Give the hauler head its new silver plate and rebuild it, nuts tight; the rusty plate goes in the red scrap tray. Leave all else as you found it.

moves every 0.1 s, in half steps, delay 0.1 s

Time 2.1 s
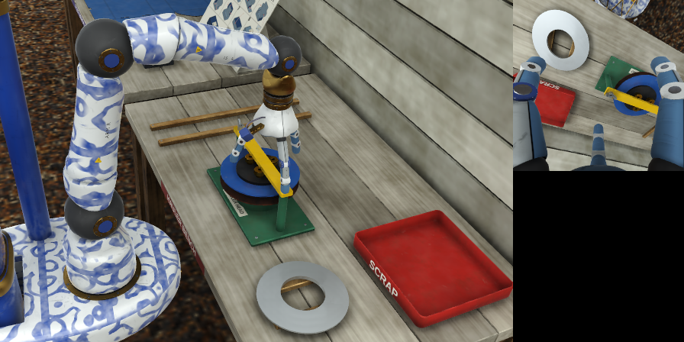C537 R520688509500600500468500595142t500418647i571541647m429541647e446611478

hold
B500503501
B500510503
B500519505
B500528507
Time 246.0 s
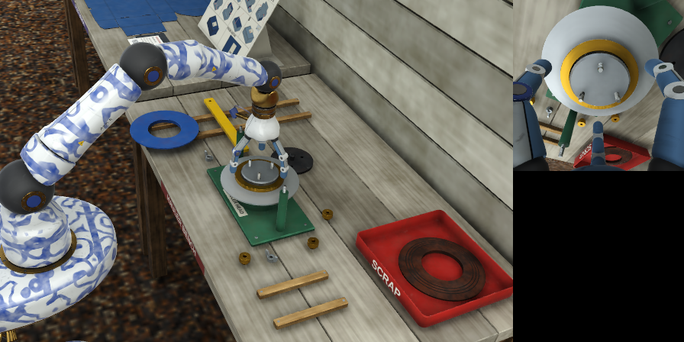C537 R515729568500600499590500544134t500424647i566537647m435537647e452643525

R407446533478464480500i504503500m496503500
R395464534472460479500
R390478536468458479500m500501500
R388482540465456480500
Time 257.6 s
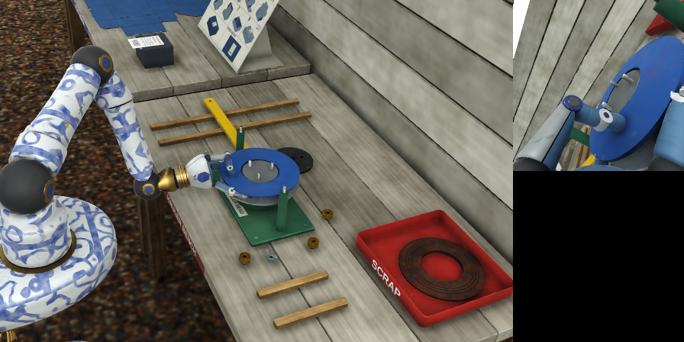C537 R505729565595483527517598504123t500526606i574553641m426553642e415667565

Rt500503494i499497502m501497502
Rt500500499i501501500m500501500
R498504499499500506500t500499499
R496506498497500516500t500500499i501502499
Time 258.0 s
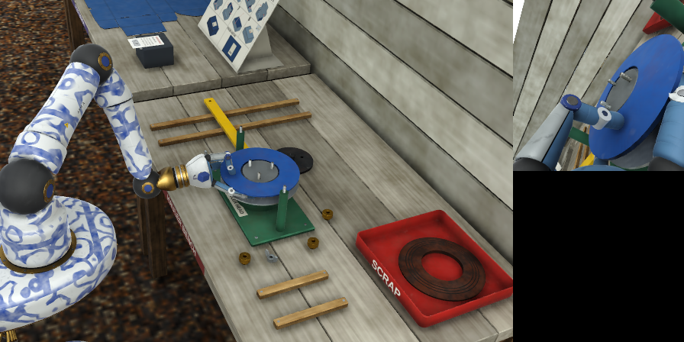C537 R505730565595486526514599503120t500523608i575552642m426551643e415665564

R493510497494500524500t500499499
R493510497496500520500t500484516i500500501m501500500
Rt500457529i498497502m502497501
Rt500437532i497496503m503497502
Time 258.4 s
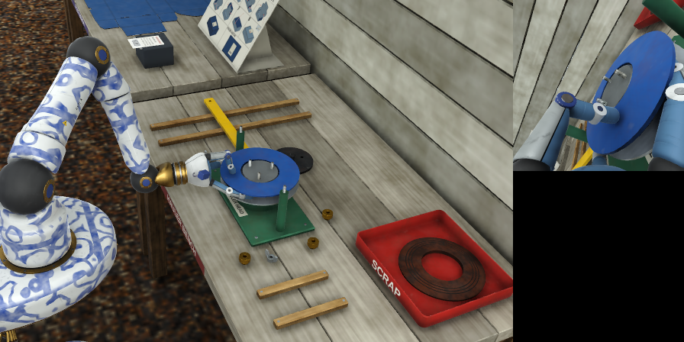C537 R505731565596495526505600501109t500513619i574546644m426545644e415660562

Rt500438521i496496503m504497503
Rt500450509i495496503m504497503
Rt500461502i495496502m504497502
Rt500474500m504497502
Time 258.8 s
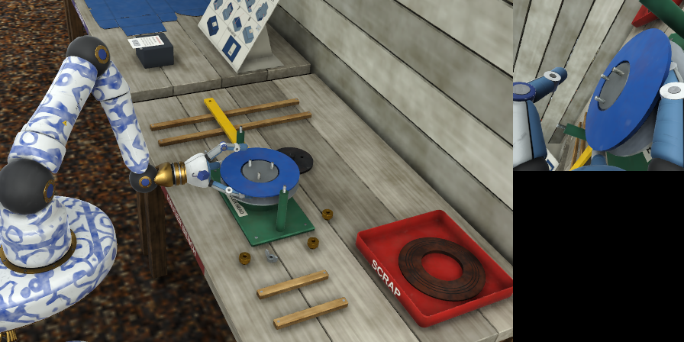C537 R504732565596497526503600501136t500439648i572542646m428542646e414659562

Rt500486499i497497501
Rt500495499
Rm502497501
R485496495499500502500t500499500i499498501
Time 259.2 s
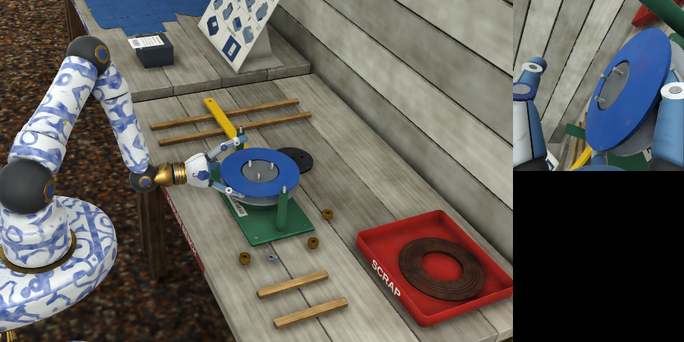C537 R504732565596497526503600501142t500419647i570541647m429541647e414659562

R444496484499500508500
R406492476500500511500i500498501
R391482474502504510500i501500500m500499500
R406472480513518510500i502501499m499501499e434442471
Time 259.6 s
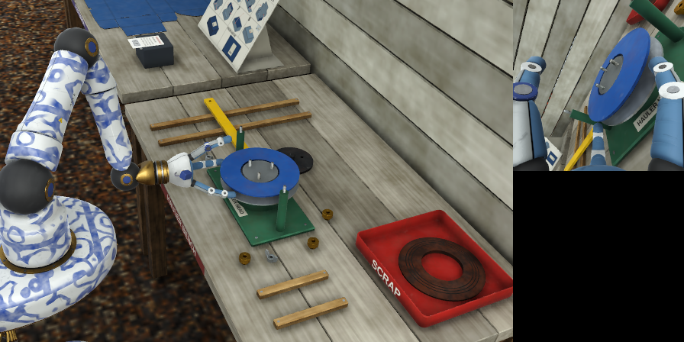C537 R491731561596502526498600500142t500418647i569539648m431539648e409654561

R435466493536540512500i501502499m498502499
R465464509557558514500
R486466518563566515500
R497468521564568518500
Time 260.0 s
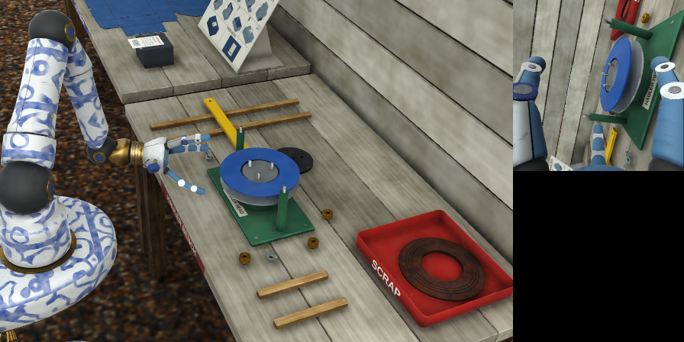C537 R479723560599509492495593537142t500418647i571541647m429541647e400639551

R506468520561566520500
R513468519560564522500
R517468516559560524500
R520468515558558526500
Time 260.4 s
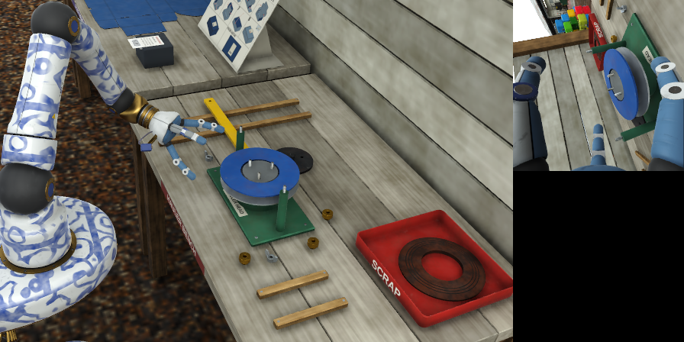C537 R480718563586532460506572570142t500418647i571541647m429541647e404633545

R526470511561560525500
R534474508565562522500
R539478506567562521500
R545482502570562520500
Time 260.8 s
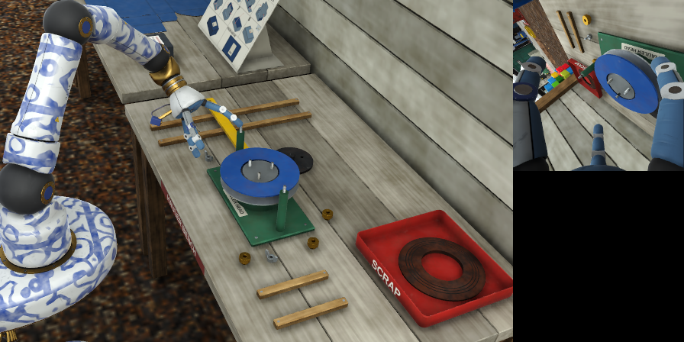C537 R486713565552570452537533587142t500418647i571541647m429541647e416628535

R553488499568562519500
R561492496567562521500
R566494494564564524500
R566498490560564529500
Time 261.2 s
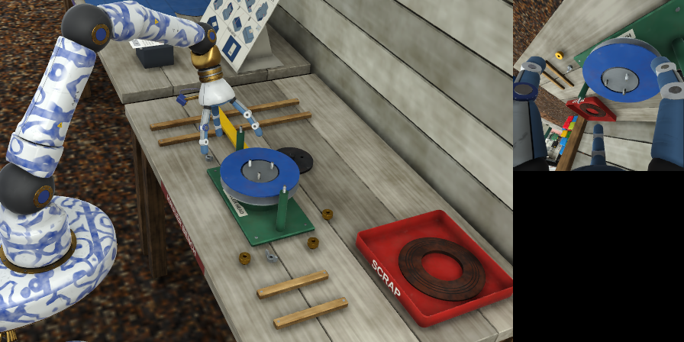C537 R497711566521595475572502569142t500418647i571541647m429541647e428627527

R561502492550560531500
R549502493539548526500
R526502496521524516500
R506502496507508505500
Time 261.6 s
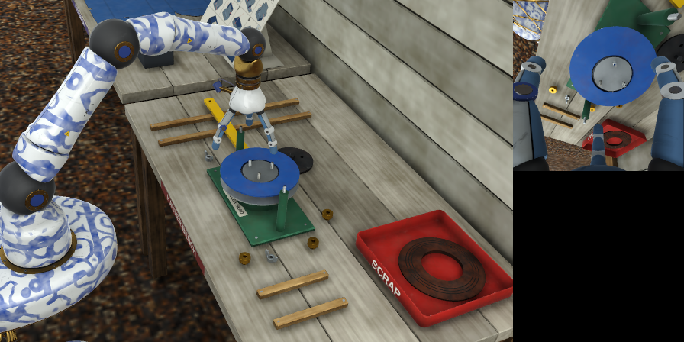C537 R507711565500600499591501542142t500418647i571541647m429541647e439631523

R498502499
hold
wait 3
R500502500
hold
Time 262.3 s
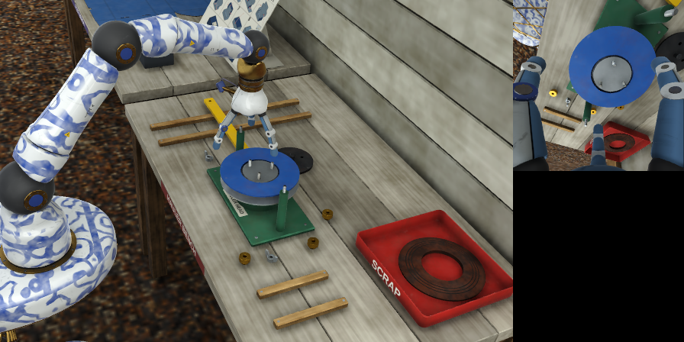C537 R507711565499600499591501541142t500418647i571541647m429541647e441631522

hold
hold
B501501500
B507506500
B516513500
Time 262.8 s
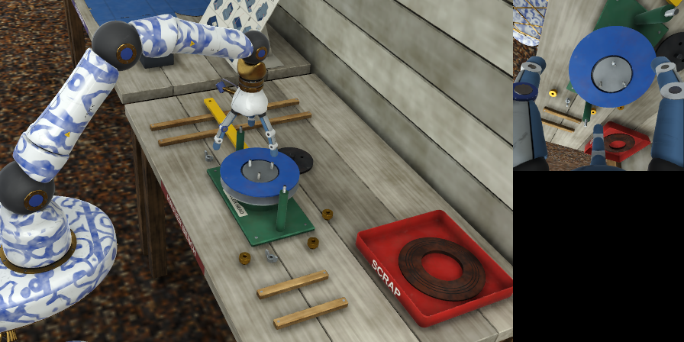C537 R507712565499600499591501541142t500418647i571541647m429541647e441631522

B526520500
B533525500
B537529500
B538530500
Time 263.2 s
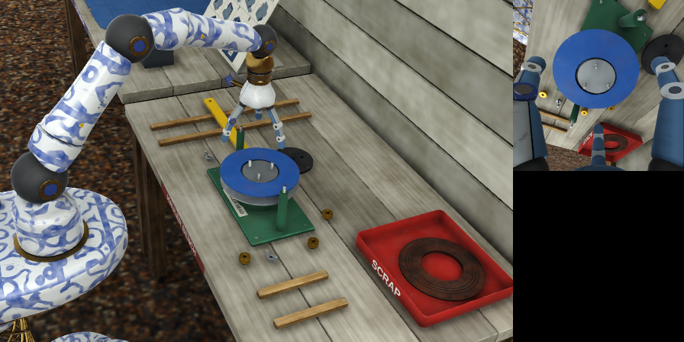C537 R513711576499600499591501541142t500418647i571541647m429541647e447631533

B537529500
B533526500
B527521500
B519515500
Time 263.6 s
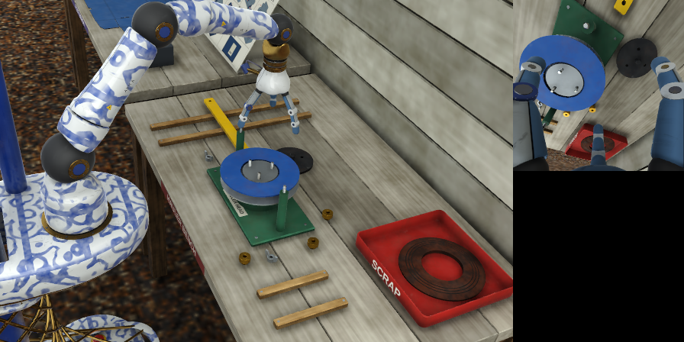C537 R523712595499600499591501541142t500418647i571541647m429541647e458632553

hold
hold
R497496497
hold
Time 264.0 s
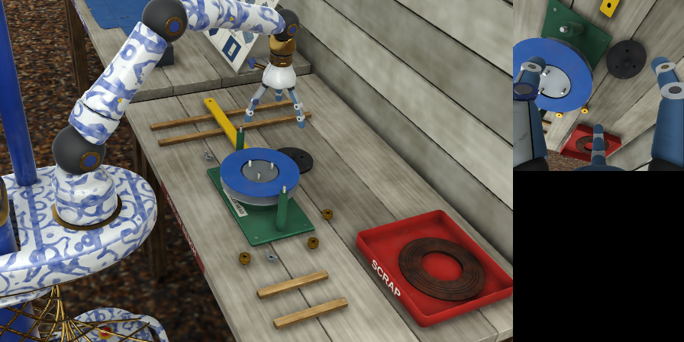C537 R525712599499600499591501541142t500418647i571541647m429541647e459632556

hold
R523530521500498500500t500504500i496498500m504498500
R547560543t500510500i491495500m509495500
R558580556500498500500t500511500i490494500m510494500
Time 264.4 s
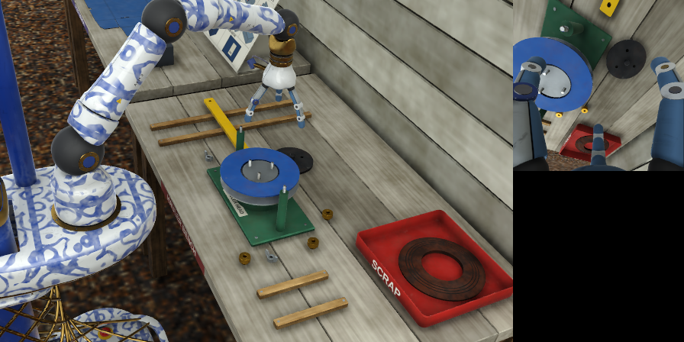C537 R527713600499600499591501542142t500419647i569540647m430540647e461634557

R555582553501496498500t500510500i491494500m510495500
R550588546t500507500i491494500m510495500
R542596538t500506500i491494500m510495500
R526600525t500505500i491495500m509494500
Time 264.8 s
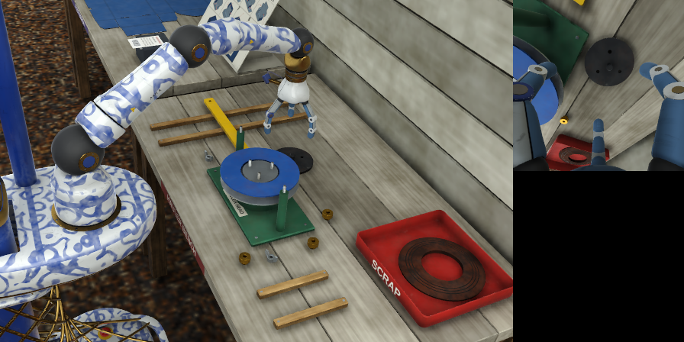C537 R539733612499600499590502543113t500434647i555532647m445532647e475658568

R514598513t500506500i490495500m509494500
R505582502t500507500i490495500m510494500
R503562499t500508500i490494500m510495500
R500544500t500509500i490494500m510494500
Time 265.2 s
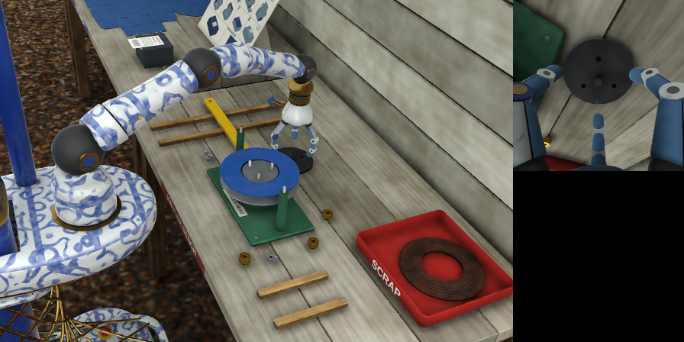C537 R542751615499600499590501543093t500440647i545526647m455526647e478667570

R500532500t500509500i490494500m510494500
R500518500t500508500i489494500m511494500
Rt500509500i489494500m511494500
Rt500512500i489493500m511494500
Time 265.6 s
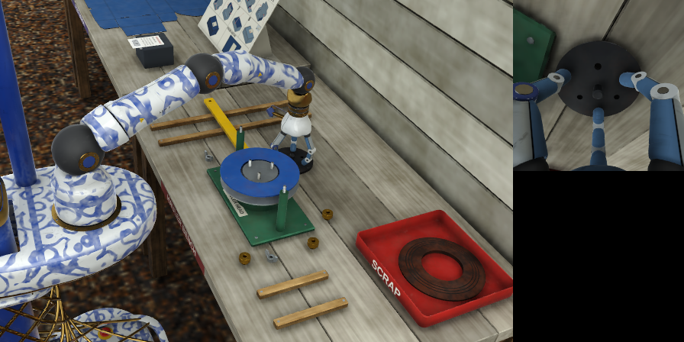C537 R542758615499600500590501543064t500453647i532519647m469518647e479670570

Rt500513499i489493499m511494499
Rt500513499i495497499m505497499
Rt500513500i495497500m504497500
Rt500509500i499500500m500499500
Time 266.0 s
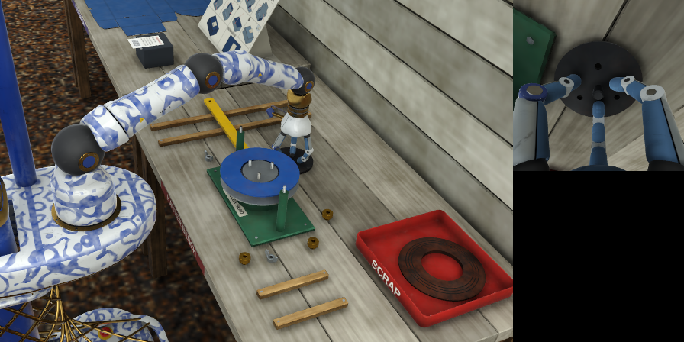C537 R542758614499600500590501543039t500467647i522512646m479512646e479670570

Rt500512495i482490492m518490492
Rt500527485i463479474m537479473
Rt500532479i459476463m541476462
Rt500521487i469483473m531483473
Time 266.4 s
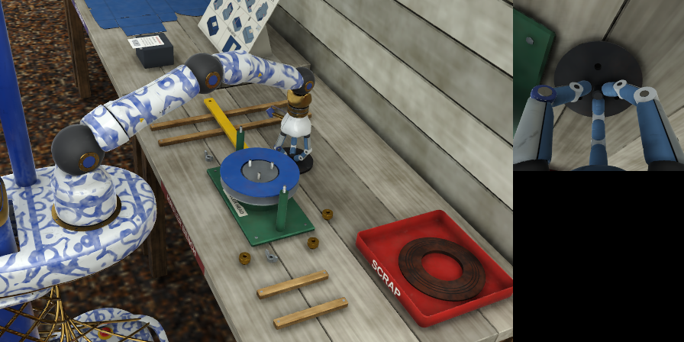C537 R542758615499600499590501543010t500484642i510505642m490505642e479670570

Rt500519489i472485477m528485477
Rt500518490i473486479m527487479
Rt500517491i474487480m526487480
Rt500516491i474487481m525488481
Ri475488481
Rt500516492i475488482m524488482
Ri476488482
hold
R500496500
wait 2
R500482500t500515491m524489482
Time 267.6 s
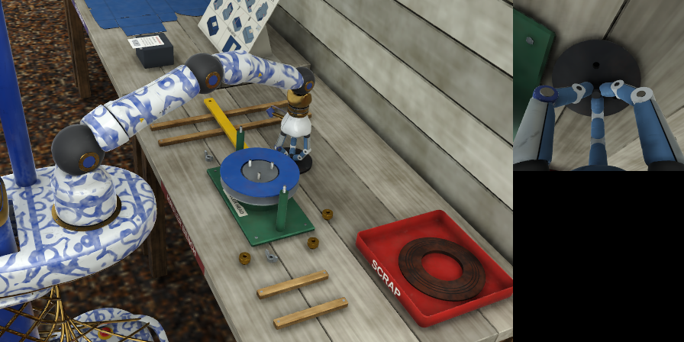C537 R542758615499600499590501543009t500483643i510504643m491504643e479670570

R500464500
R500438500
R500414500500502500500
R500398500
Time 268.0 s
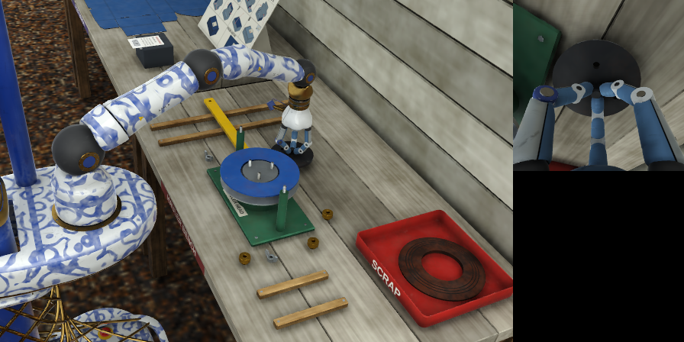C537 R542747615500600500590501543009t500483643i510504643m491504643e477665569

R497392497500504500500
R491392485
R483402469500504500500
R471436443
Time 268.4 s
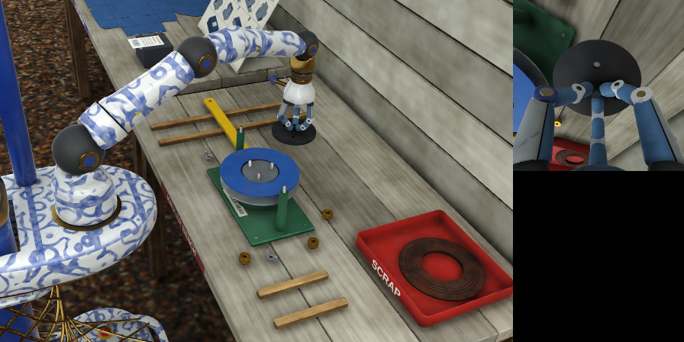C537 R541729613500600500591500541009t500483643i510504643m491504643e475658567

R455472419
R447490407
R446494404
R448494405
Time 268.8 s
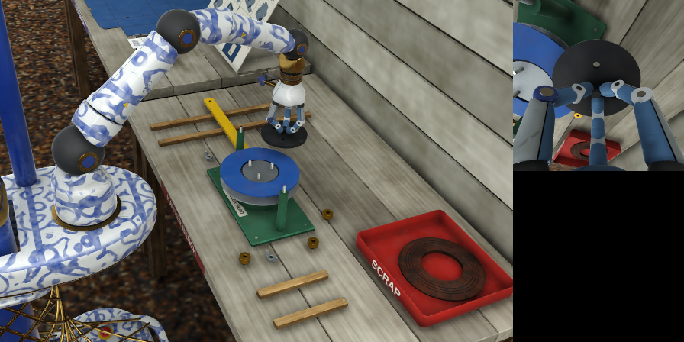C537 R530724594500600500592500540009t500483643i510504643m491504643e464635555

R449494407
R449494412
R453494418
R463494435
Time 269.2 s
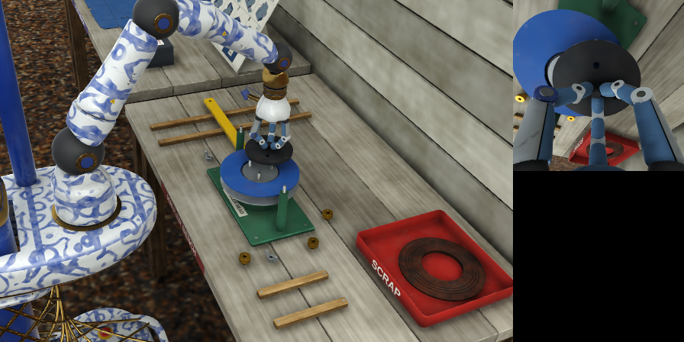C537 R521724577500600500591500540009t500483643i510504643m491504643e456626547

R475494454
R486494476
hold
R500494500499500502500
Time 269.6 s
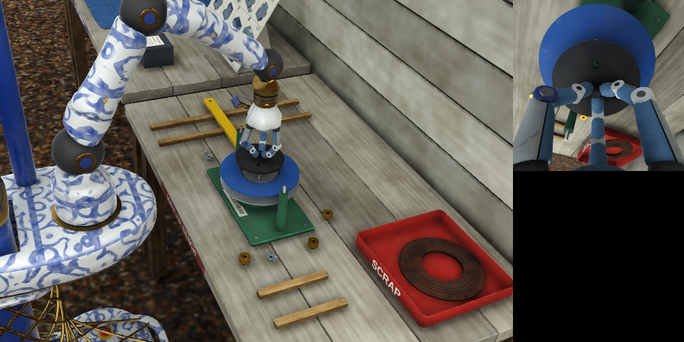C537 R516724569500600500591500540009t500483643i510504643m491504643e451621541

hold
hold
R500500500
R502504501
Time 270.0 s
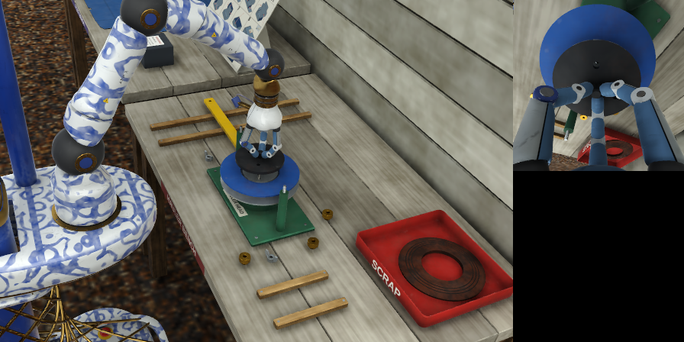C537 R517724569499600500591501540009t500483643i510504643m491504643e451621541

R503506499
R501506498
R500506500
R499506502500498500500
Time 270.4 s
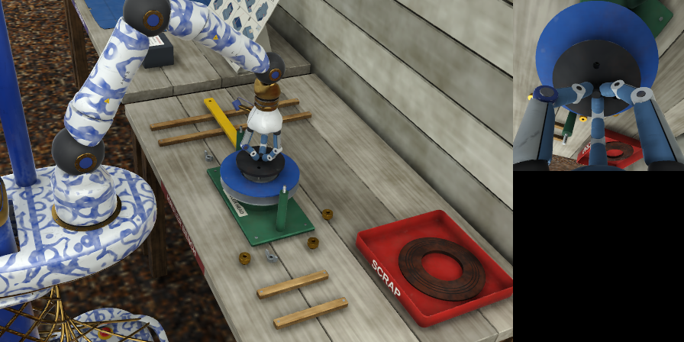C537 R517726569499600499591501540009t500483643i510504643m491504643e453622542

R502506501
R500506500
R500506500
R500506500
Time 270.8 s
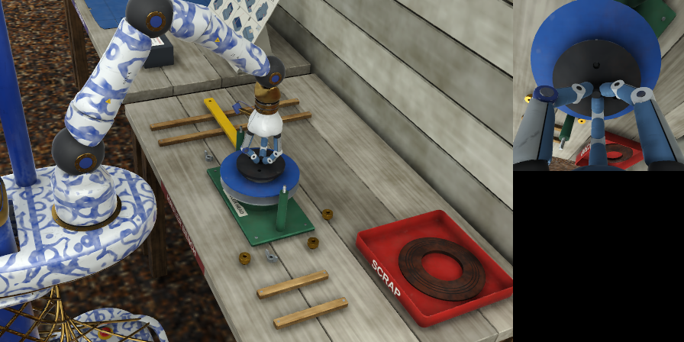C537 R517729569499600500591501541009t500483643i510504643m491504643e454623542

R500506500
R500506500
R498506499
R498506499
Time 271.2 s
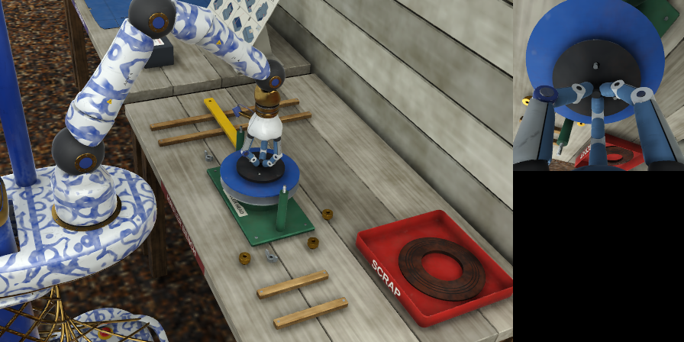C537 R517731569499600499591501541009t500483643i510504643m491504643e455624543

R498504499
hold
hold
R500496500500498500500t500512494i480491486m519491487
R500500500t500505498i492496496m508496496
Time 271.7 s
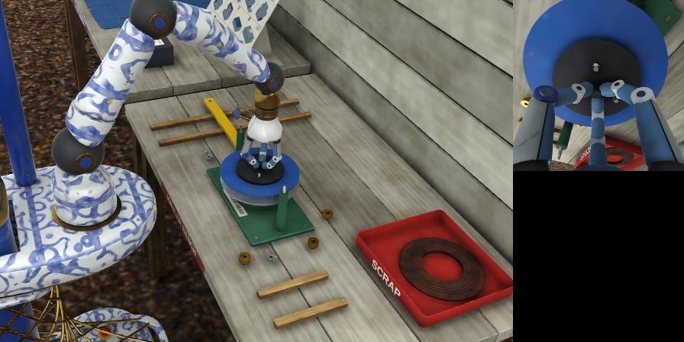C537 R517733569499600500591501541009t500484643i510504643m491504643e455624543

R500500500500498500500t500499500i501500500m500501500
R501492498500496500500t500499500m499501500
R506458496500488500500t500499500i501501500m499501500
R518424493500478500500t500498500i501501500m499501500
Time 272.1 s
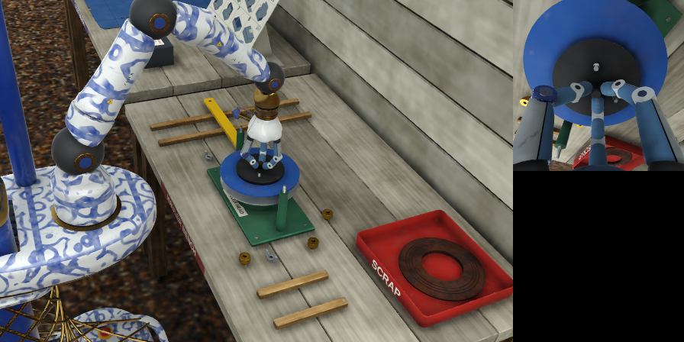C537 R517732569499600500590501543013t500481643i512505644m489505643e455624543

R552430481500456500500t500494501i507504501m493504501
R588458469499438502500t500491502i510507502m489507502
R608484463499428502500t500493502i510507502m489507502
R611496462500428500500t500496502i507505502m492505502
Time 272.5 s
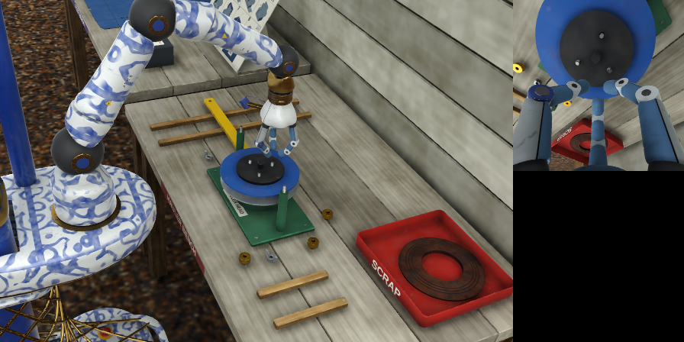C537 R528719565499600499574501568025t500476644i518509644m483508644e458625540

R611502462501428498500m496503501
R611508462501426498500t500499501m498502501
R601530464500424500500
R585556470500426500500i501501500
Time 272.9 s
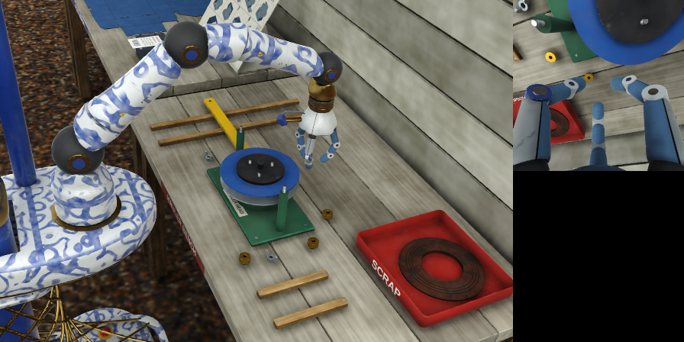C537 R551719557499600500529501596040t500472646i524514646m476514646e476638536

R555580480501438498500m499501500
R524594491501452498500
R507584499501466498500
R502564501499478497500
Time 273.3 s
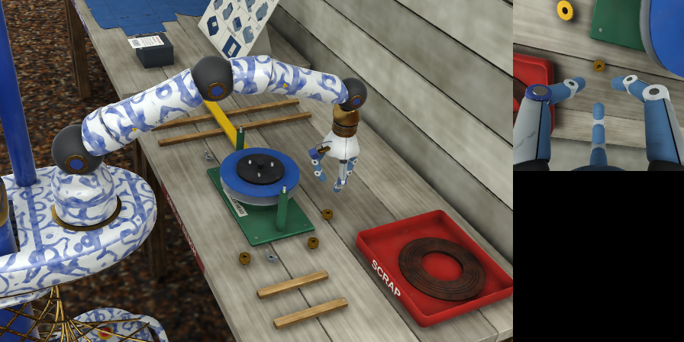C537 R564736553498600500480500598042t500471646i525514646m475515646e489655533

R499534502501488498500
R497510501501496498500
hold
hold
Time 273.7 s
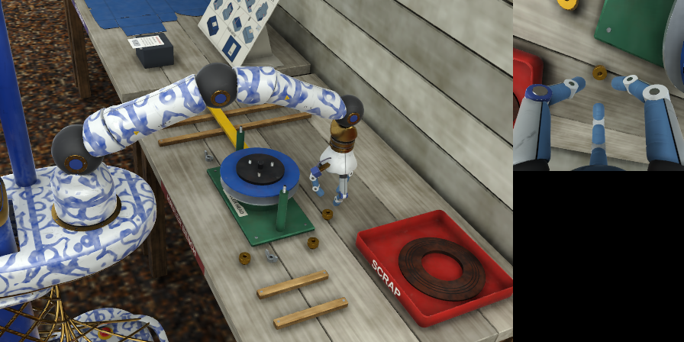C537 R564742553499600500473500596042t500471646i525514646m475515646e489656533

R497532501
R496562500
R496564500
R496548500
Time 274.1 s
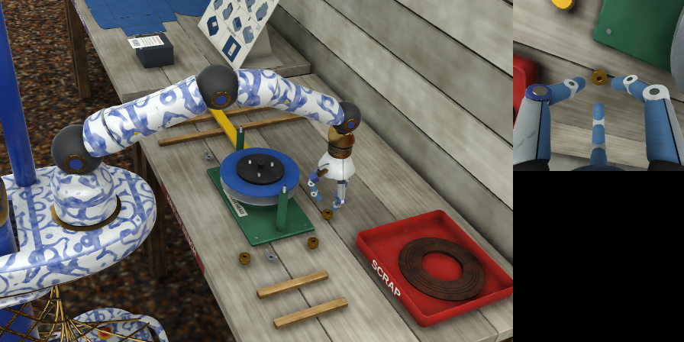C537 R563751553499600500473500596042t500471646i525514646m475515646e490659533

R497536501
R500528500
R500516500
hold
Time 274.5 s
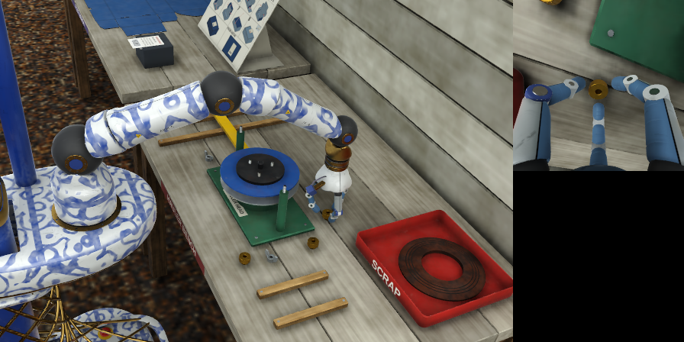C537 R563758553499600500473500596042t500471646i525514646m475515646e492662533

hold
Rt500502500i498499500m502499500
Rt500505500i496498500m504498500
hold
Rt500505500i496498500m504498500
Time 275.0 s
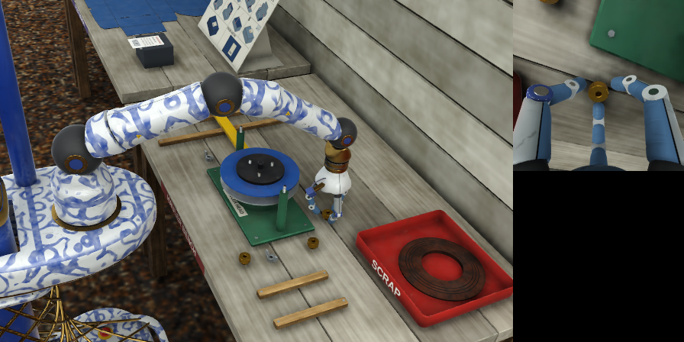C537 R563758553499600500473500596038t500473646i524514646m476514646e492662533

Rt500505500i496498500m504498500
Rt500505500i496498500m504497500
Rt500505500i496498500m504497500
Rt500502500i496498500m504497500
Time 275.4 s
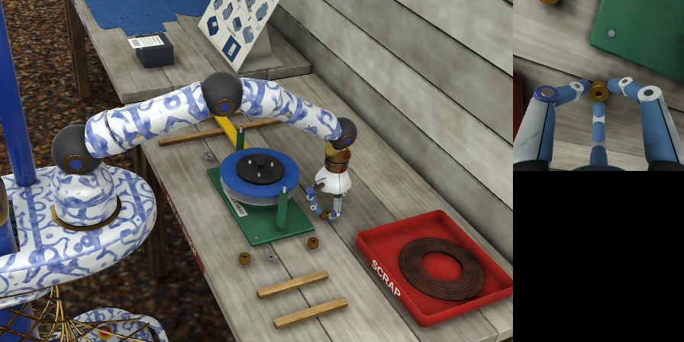C537 R563758553499600500473500596027t500480647i519511646m481511646e492662533

Ri499499500m501499500
Rt500506497i494496496m507496496
Rt500511495i488493493m513492493
Rt500514493i484491491m516490491
Rt500513494
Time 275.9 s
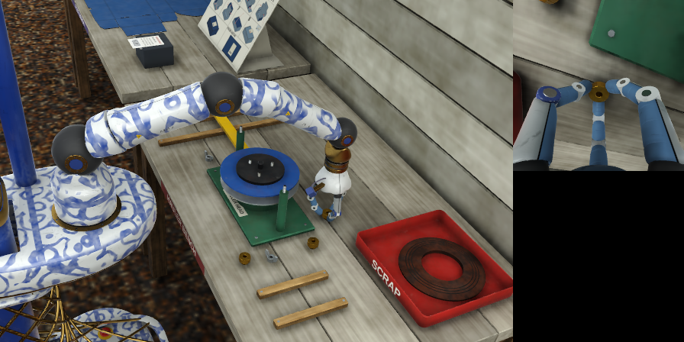C537 R563758553499600500473500596023t500482646i517510646m483510646e492662533

Rt500510495i487493494m513492493
Rt500508497i490494496m511493495
hold
Ri489494495
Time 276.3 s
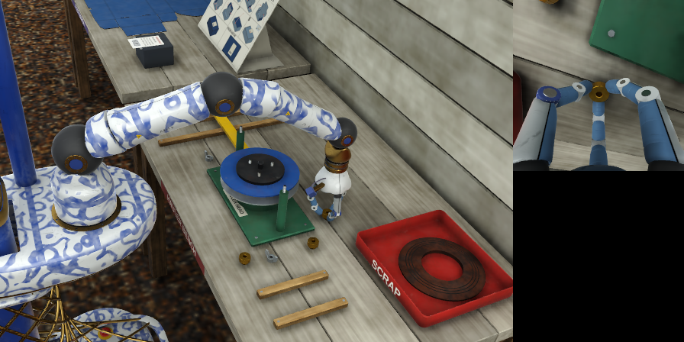C537 R563758553499600500473500596023t500482646i517510646m483510646e492662533

R500492500
R500452500
R500408500500498500500
R498384499500488500500t500509496m512493494
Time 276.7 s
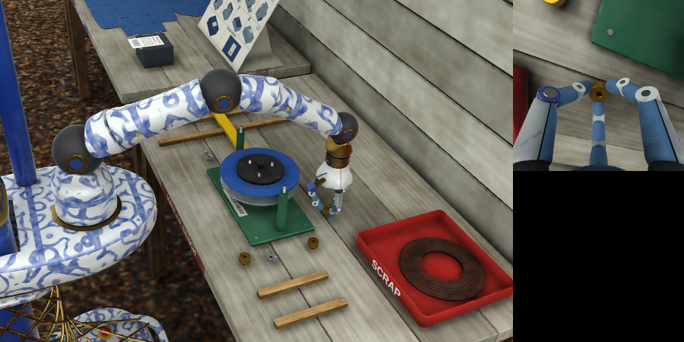C537 R563748553500600500473500596023t500482646i517510646m483510646e490657533

R498380499500476500500t500511495i487493493m513492493
R487384505500458500500t500512494i485492492m515491492
R469392515499442502500t500513494
R441422531499426502500i485492492
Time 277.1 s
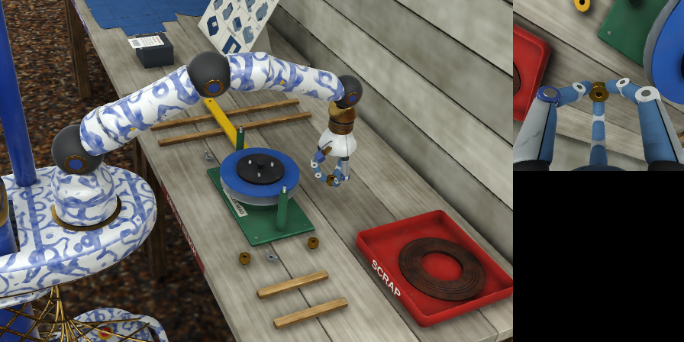C537 R561727554500600500451500587022t500482646i517510646m483510646e485649531

R413458544499416502500e439424499
R396482552499412502500e433426499
R392494555500412500500e436438496
R397504550501416503500e445452495
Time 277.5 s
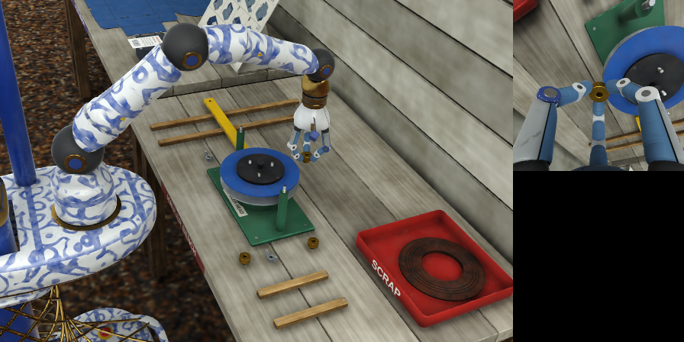C537 R540718565501600499407501537022t500482646i517510646m483510646e470631530

R405510547501422503500e456464496
R434524534501438503500
R464536517499458502500
R487526505499478502500
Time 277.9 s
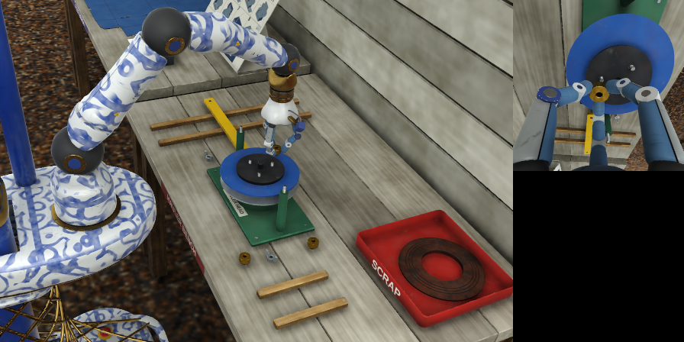C537 R525722572500600499400500494022t500482646i517510646m483510646e464626530

Rt500510496i487493494m513492493
R500500500502500501500t500508496i489494495m512493494
Ri490494495m511493494
R500502500
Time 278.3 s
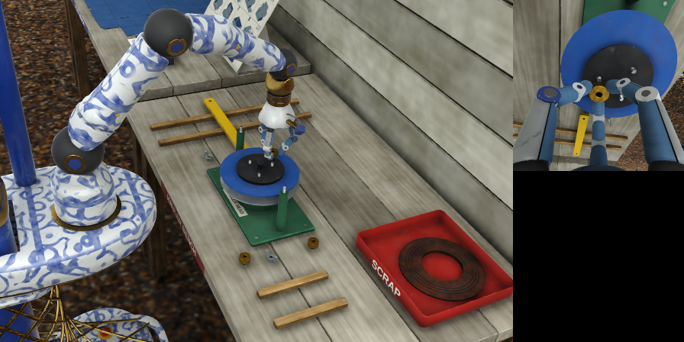C537 R525724572499600500401499488022t500482646i517510646m483510646e465627530

R500512500
R501522498
R503524499
R500518500
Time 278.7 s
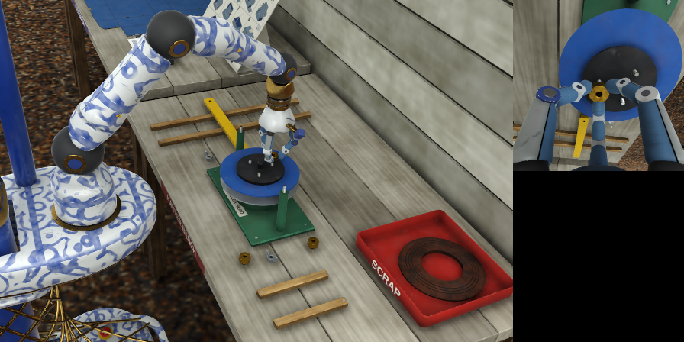C537 R525728572499600500401499488022t500482646i517510646m483510646e466628530

R500510500t500509496i488494494
Rt500510495i486494493m513492493
Rt500511495i485492492m514491492
Rt500512495i484492492m515491492
R500502500500508500500
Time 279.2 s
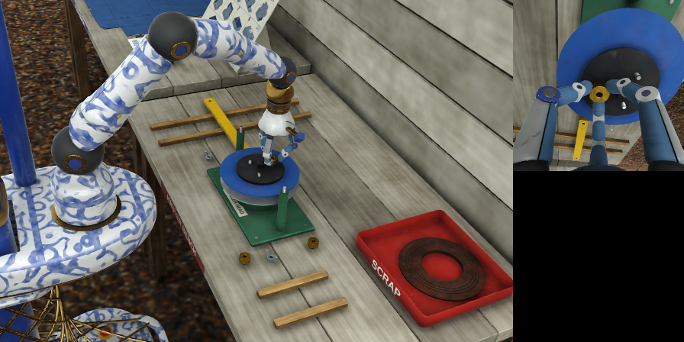C537 R525729572499600500401499488022t500482646i517510646m483510646e467628530

R502502501500548500500
R500502500500594500500
R500502500500618500500
R501500503500622500500
